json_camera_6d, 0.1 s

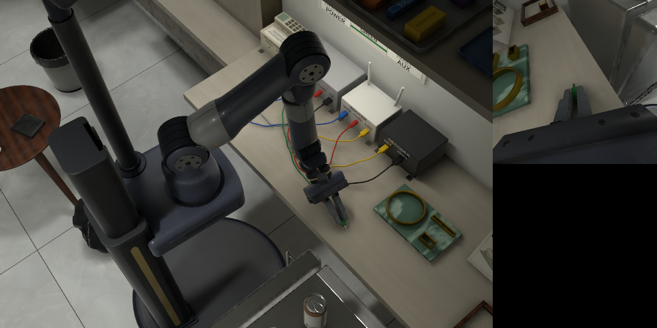R 260 149 1554, 45 89 10, -86 46 -21, 11. Camera 1418, -9 -55 -83
{"arm": {"position": [0.260, 0.149, 1.554], "rotation": [0.237, -0.008, -0.972, -0.862, 0.459, -0.214], "gripper": 0.011}}

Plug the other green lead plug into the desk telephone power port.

{"arm": {"position": [0.256, 0.129, 1.533], "rotation": [0.242, -0.010, -0.970, -0.858, 0.464, -0.219], "gripper": 0.000}}
